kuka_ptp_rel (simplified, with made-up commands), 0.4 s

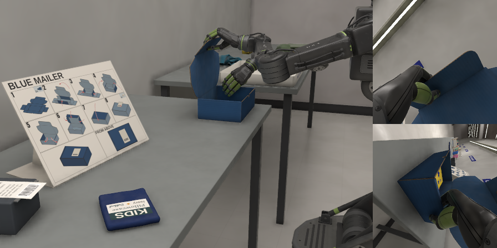R joints 45 37 -49 90 72 -47 -73, 589 -125 52, 64 5 -76, -3 100 3, 4, tips 15 37 124, 21 56 125, 5 56 125, -13 57 121, -28 53 109. L joints 70 22 -76 100 -21 -74 82, 642 26 277, 86 0 -52, -52 2 -86, 0, tips 15 -39 124, 21 -52 125, 3 -51 126, -13 -52 122, -28 -55 110. Torso joints 373. Base. Camera 131 1619 466, 34 -89 -30, -94 -35 -1

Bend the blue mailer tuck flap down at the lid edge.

R: GRIP(0.0)
R: SET_little({little_x 0.9, little_y 1.3, little_z 0.3})
L: PTP_REL {A1 -4.51, A2 -1.20, A3 -5.35, A4 -7.71, A5 -24.77, A6 1.30, A7 15.41}
L: SET_thumb({thumb_x -1.4, thumb_y 1.0, thumb_z 0.6})
L: SET_ring({ring_x 0.0, ring_y 1.3, ring_z -1.8})
